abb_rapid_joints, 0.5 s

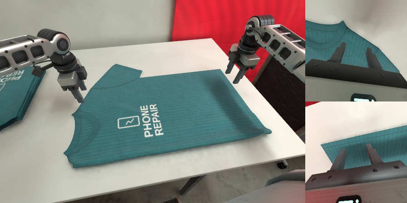R joints 52 54 -40 61 -117 94 -87, 492 -488 860, 0 0 -100, -99 11 0, 56. L joints 84 19 -97 59 90 -79 -56, 562 134 860, 0 0 -100, 99 -11 0, 56. Torso joints 407. Base. Head -16 50. Camera 114 -21 1275, 62 -18 -77, -28 -96 0
T_ROB_R: MoveAbsJ [52.0,53.7,-40.2,60.9,-116.9,94.2,-86.9], vmax, fine, tool0;
T_ROB_R: g_MoveTo 56.0;
T_ROB_L: MoveAbsJ [83.5,19.4,-97.4,59.5,89.7,-78.9,-56.0], vmax, fine, tool0;
T_ROB_L: g_MoveTo 56.0;
Set_torso [406.9];
Set_base [0.0,0.0,0.0];
Set_head [-16.0,50.1];

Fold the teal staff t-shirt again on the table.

T_ROB_R: MoveAbsJ [53.0,51.9,-41.0,57.6,-118.0,92.7,-88.2], vmax, fine, tool0;
T_ROB_L: MoveAbsJ [82.5,17.7,-97.3,55.9,89.2,-78.0,-57.7], vmax, fine, tool0;
